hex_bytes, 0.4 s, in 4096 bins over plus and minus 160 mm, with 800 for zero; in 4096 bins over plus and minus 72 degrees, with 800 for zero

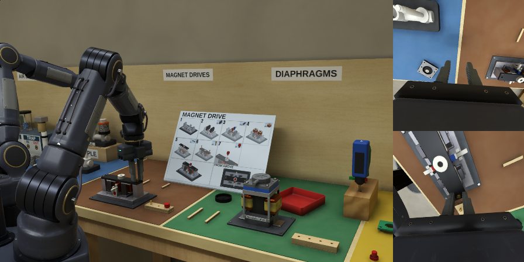R -224 410 1268, 0 100 0, 79 0 62, 16. L -465 317 1524, 0 100 0, 86 0 -52, 35. Base. Camera 499, -1 20 98, 100 4 0

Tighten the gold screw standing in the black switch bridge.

8078067FD7FC8012CAD9B800800800800800800AEA800800800
